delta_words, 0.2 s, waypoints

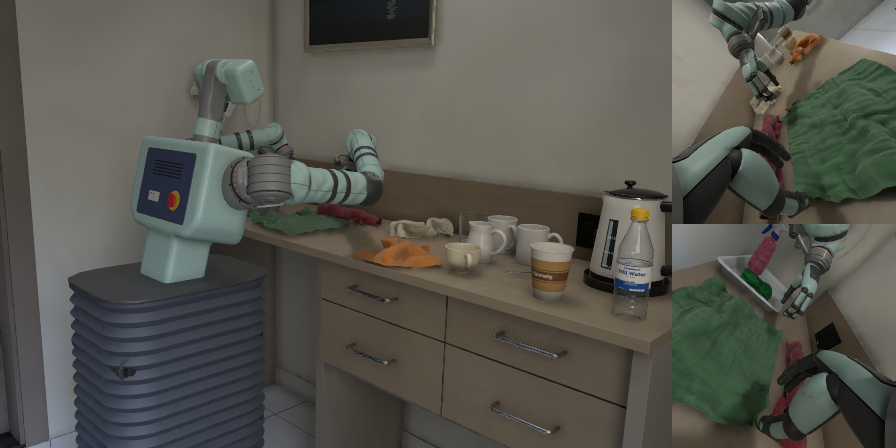R 30 318 2008, 0 100 0, -36 0 93, 40, tips 13 13 104, 18 66 105, 4 66 105. L -132 318 2171, 0 100 0, -88 0 48, 41, tips 12 -12 104, 18 -66 105, 3 -66 105. Base. Camera 1259, 0 20 98, 100 -2 0

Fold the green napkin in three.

R left 10 down 1 away 1 tipaway 0 open 1t500499500m499501500 L right 3 down 2 tipaway 1 cw 1 open 1t501500500i500500500m500500500 B500500500
